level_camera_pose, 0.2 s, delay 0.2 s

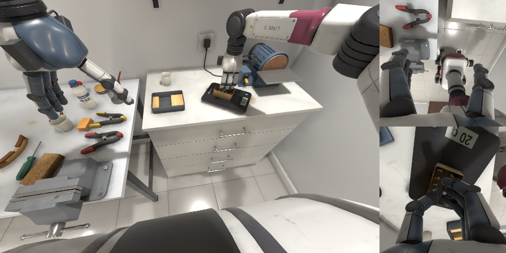R 170 355 518, 1 100 -1, -5 -1 -100, 4, tips 0 -9 144, 23 7 146, 0 13 147, -23 5 146. L -215 188 213, 0 100 0, 99 0 15, 126, tips 0 76 145, 23 -74 147, 0 -74 147, -23 -74 147. Camera 427, 0 79 61, 100 0 0
R542589379501600499495499400004t500500500i500500500m500500500r500500500 L446547303500600500599500515126t500500500i500500500m500500500r500500500

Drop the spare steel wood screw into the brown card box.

R542589379501600499495499400015t500493501i500508501m500504500r500510500
